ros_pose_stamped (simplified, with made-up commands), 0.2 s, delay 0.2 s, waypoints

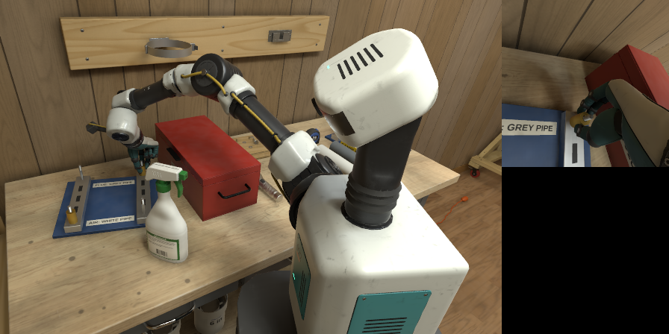R 451 -605 62, -3 1 -100, -23 -97 0, 12, tips 15 31 124, 23 60 125, 6 58 125, -10 43 56, -22 42 51. Base. Camera 226 336 666, -11 -84 -53, -99 9 8
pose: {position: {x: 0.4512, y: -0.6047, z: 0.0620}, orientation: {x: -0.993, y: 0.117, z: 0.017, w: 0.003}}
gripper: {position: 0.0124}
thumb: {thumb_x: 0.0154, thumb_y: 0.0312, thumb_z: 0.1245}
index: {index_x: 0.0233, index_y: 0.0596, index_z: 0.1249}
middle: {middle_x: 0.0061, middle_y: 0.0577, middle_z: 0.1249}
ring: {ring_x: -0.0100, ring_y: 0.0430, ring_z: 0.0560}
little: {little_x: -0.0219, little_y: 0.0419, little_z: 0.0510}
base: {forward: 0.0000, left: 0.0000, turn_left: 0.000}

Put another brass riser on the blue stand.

pose: {position: {x: 0.4507, y: -0.6048, z: 0.0603}, orientation: {x: -0.993, y: 0.117, z: 0.017, w: 0.004}}
gripper: {position: 0.0174}
thumb: {thumb_x: 0.0153, thumb_y: 0.0276, thumb_z: 0.1245}
index: {index_x: 0.0235, index_y: 0.0627, index_z: 0.1250}
middle: {middle_x: 0.0060, middle_y: 0.0608, middle_z: 0.1249}
ring: {ring_x: -0.0103, ring_y: 0.0425, ring_z: 0.0559}
little: {little_x: -0.0213, little_y: 0.0415, little_z: 0.0510}
base: {forward: -0.0001, left: 0.0000, turn_left: 0.000}
